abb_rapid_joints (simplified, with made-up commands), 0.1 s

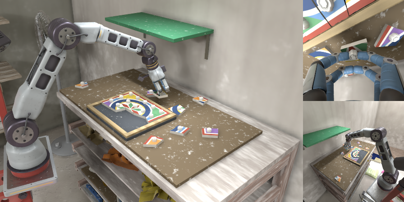R joints -6 27 87 -8 45 -71, 994 42 76, 36 -6 -93, 16 99 -1, 14, tips 18 -14 130, 18 15 130, -18 6 129, -18 -6 129. Torso joints 255. Base. Camera 404 -1126 712, 36 81 -47, 91 -41 0
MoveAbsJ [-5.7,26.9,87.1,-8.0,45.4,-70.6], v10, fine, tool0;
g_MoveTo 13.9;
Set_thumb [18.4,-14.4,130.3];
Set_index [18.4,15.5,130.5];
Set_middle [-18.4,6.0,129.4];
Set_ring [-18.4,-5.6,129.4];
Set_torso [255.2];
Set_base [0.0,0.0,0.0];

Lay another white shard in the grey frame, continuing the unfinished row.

MoveAbsJ [-6.0,20.8,94.7,-12.7,45.5,-59.0], v400, fine, tool0;
g_MoveTo 0.1;
Set_thumb [18.4,-4.0,124.3];
Set_index [18.4,-0.8,121.3];
Set_middle [-18.4,-7.6,120.3];
Set_ring [-18.4,8.0,120.3];
Set_base [0.2,0.1,0.0];
